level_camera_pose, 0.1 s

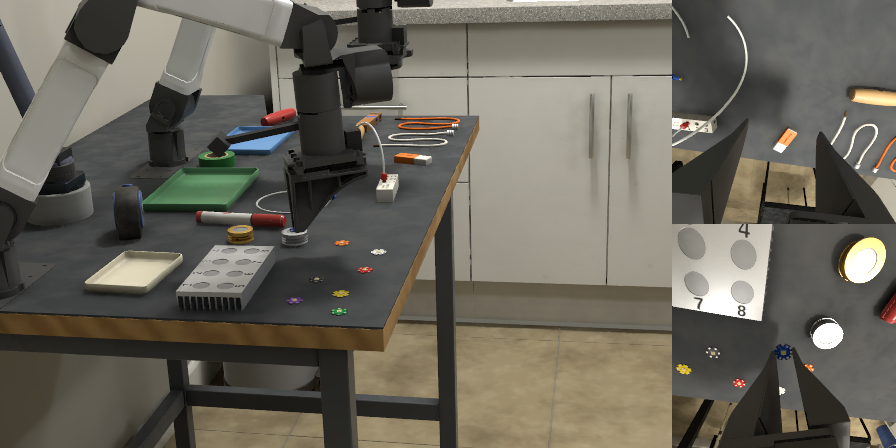R -74 455 1388, 5 100 1, -20 0 98, 19. L 7 383 1815, 1 100 0, 23 0 97, 75. Camera 501, -2 32 95, 100 5 0
R482614597505600501480500598019 L502596704501600500523500597075

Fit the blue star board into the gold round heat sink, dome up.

R476610603512599504472500596017
